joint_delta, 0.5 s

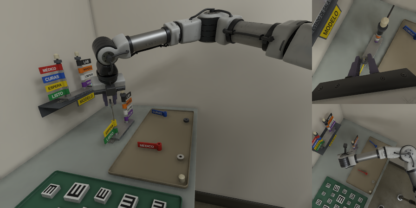R joints 14 104 -101 90 -104 80 93, 824 259 165, 46 -11 -88, -24 -97 0, 22. Torso joints 657. Camera 256 467 381, 73 -57 -38, -63 -78 -5

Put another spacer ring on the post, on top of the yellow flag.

R499495496497496496499478
